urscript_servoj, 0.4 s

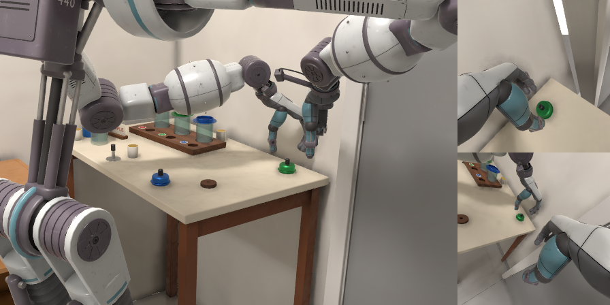R joints 108 79 -124 134 36 -45 61, 495 -294 174, 0 0 -100, 96 29 0, 50, tips 21 9 153, 21 106 155, 9 54 93. L joints 51 9 -45 84 30 -69 5, 734 -122 81, -1 -1 -100, -77 64 1, 73, tips 21 -11 153, 33 -105 155, 9 -105 154. Torso joints 542. Base. Camera -803 -813 581, 82 48 -30, 51 -86 4
servoj([1.8884, 1.3832, -2.1613, 2.3363, 0.6286, -0.7851, 1.0601]) # right
rq_move(147) # right
set_thumb([0.021, 0.009, 0.153]) # right
set_index([0.021, 0.106, 0.155]) # right
set_middle([0.009, 0.054, 0.093]) # right
servoj([0.8861, 0.1566, -0.7837, 1.4697, 0.5253, -1.2026, 0.0937]) # left
rq_move(98) # left
set_thumb([0.021, -0.011, 0.153]) # left
set_index([0.033, -0.105, 0.155]) # left
set_middle([0.009, -0.105, 0.154]) # left
set_torso([0.542])
set_base([0.000, 0.000, 0.0000])

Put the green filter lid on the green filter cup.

servoj([1.8886, 1.3844, -2.1612, 2.3364, 0.6292, -0.7836, 1.0593]) # right
set_thumb([0.021, 0.010, 0.153]) # right
set_index([0.021, 0.105, 0.155]) # right
servoj([0.8899, 0.1502, -0.7901, 1.4609, 0.5201, -1.1979, 0.0868]) # left
set_middle([0.010, -0.105, 0.154]) # left
